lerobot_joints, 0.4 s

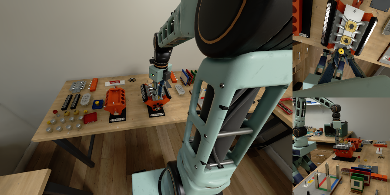R joints 2 8 1 111 0 62 -34, 435 -10 960, -1 0 -100, 55 -84 -1, 20. Torso joints 254. Base. Camera 0 123 1392, 70 -11 -71, -15 -99 0
{"j1.pos": 2.0, "j2.pos": 8.4, "j3.pos": 0.7, "j4.pos": 110.6, "j5.pos": -0.2, "j6.pos": 61.8, "j7.pos": -34.3, "grip.pos": 14, "t1.pos": 253.6, "forward.pos": 0.0, "left.pos": 0.0, "turn_left.pos": 0.0}

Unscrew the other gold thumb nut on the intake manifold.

{"j1.pos": 6.4, "j2.pos": 8.6, "j3.pos": 5.4, "j4.pos": 110.5, "j5.pos": -0.8, "j6.pos": 61.7, "j7.pos": -88.1, "grip.pos": 8, "t1.pos": 253.6, "forward.pos": 0.0, "left.pos": 0.1, "turn_left.pos": 0.0}
